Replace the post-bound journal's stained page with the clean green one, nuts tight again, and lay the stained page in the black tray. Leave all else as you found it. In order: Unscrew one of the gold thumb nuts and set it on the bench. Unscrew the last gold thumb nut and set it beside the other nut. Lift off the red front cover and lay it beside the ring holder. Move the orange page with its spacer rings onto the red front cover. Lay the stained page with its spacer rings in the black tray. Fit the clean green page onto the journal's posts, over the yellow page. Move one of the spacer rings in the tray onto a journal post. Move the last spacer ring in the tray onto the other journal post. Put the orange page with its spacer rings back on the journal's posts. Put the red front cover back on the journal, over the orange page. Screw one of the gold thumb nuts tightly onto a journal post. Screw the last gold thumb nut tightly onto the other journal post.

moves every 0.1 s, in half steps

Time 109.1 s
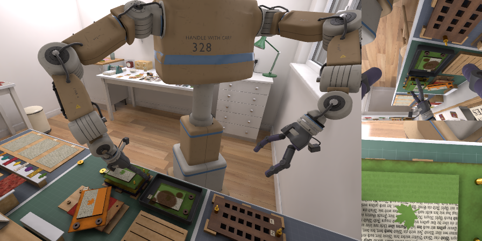C528 R450628378516591539592500462126t500419642i500581642e417521377 L568589353443582505491500400095t500556646i500445647e625498397

R500508503
R500508503
R503506503
R501506501
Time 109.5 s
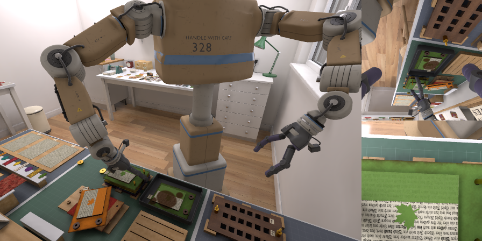C528 R449631378516590539592500462126t500419642i500581642e418523376 L568589353443582505491500400095t500556646i500445647e625498397

R501504501
hold
hold
R500498503t500519507i500471509
Rt500506503i500491504
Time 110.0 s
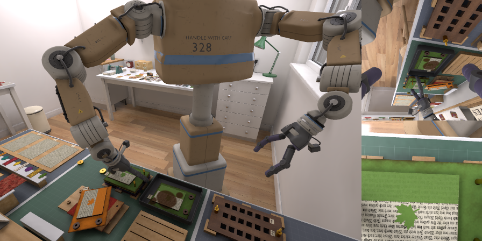C528 R449632378516591539592500462126t500419642i500581642e419524376 L568589353443582505491500400095t500556646i500445647e625498397

Rt500499499i500501499
R500494503t500497498i500503498
R500486503t500496497i500504497
R503474503497500503500t500492494i500507495
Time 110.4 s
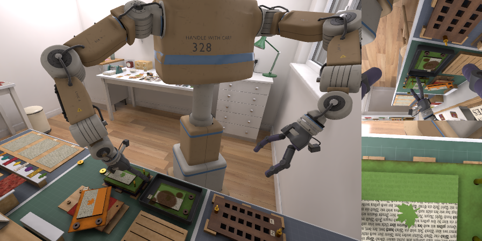C528 R449630378516591539592500462126t500415639i500585639e418523377 L568589353443582505491500400095t500556646i500445647e624498397

R503462506485500508500t500494496i500506496
R502452507469500512500i500503499
R503450508458500516500e454456526
R504450507455502519500t500501501i500499501
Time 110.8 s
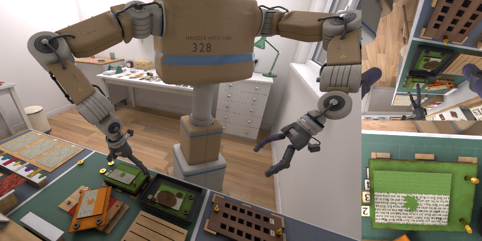C528 R449621378506599516592501462126t500410636i500589637e409515381 L568589353443582505491500400095t500556646i500445647e625498397

R506460505462502514500
R504472504475500509500
R502486504487500505500
R500494503
